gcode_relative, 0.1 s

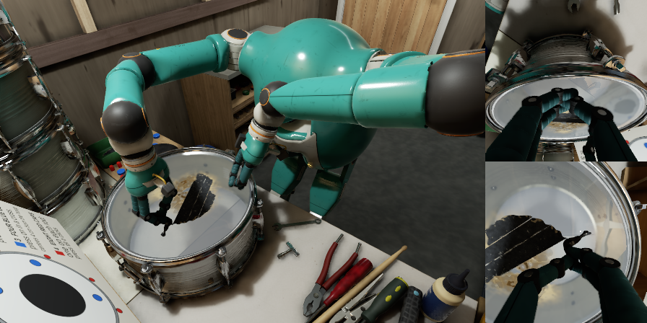R 564 -40 919, 0 1 -100, 100 4 0, 0, tips 0 3 141, 12 10 146, -12 12 145. L 390 25 914, 33 -28 -90, 74 67 7, 0, tips 0 -5 139, 12 9 138, -12 2 143. Base. Camera 718 377 1378, -55 -54 -64, -65 75 -7

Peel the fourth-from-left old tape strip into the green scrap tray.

T1 G91 G1 X2.2 Y0.9 Z5.0 A0.2 B-0.5 C0.0 S0.4
